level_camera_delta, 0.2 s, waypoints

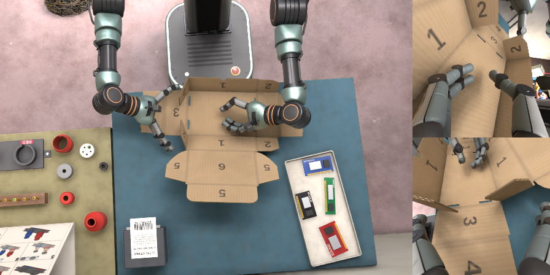R -98 1266 256, 76 64 -9, -12 0 -99, 126, tips 0 -99 129, 12 99 131, -12 100 131. L 62 1267 264, -81 57 12, -27 -54 79, 26, tips 0 23 145, 12 -21 147, -12 -20 146. Base. Camera 2161, 0 99 15, 100 0 0

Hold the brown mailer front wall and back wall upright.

R501504498500497500500t500497496i500503498m500503498 L499510504503500500514t500501501i500500500m500473504 B500500500
